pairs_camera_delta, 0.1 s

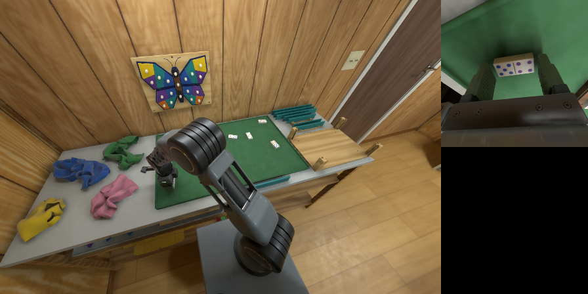R -246 172 728, 0 67 75, -10 -74 66, 67. Base. Camera 689, 0 -67 -75

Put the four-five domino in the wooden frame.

position x=+0 y=+2 z=+2 rotation rx=+0.0 ry=+0.0 rz=+0.1 grip=-18 | base forward=+0 left=+0 turn_left=+0.0
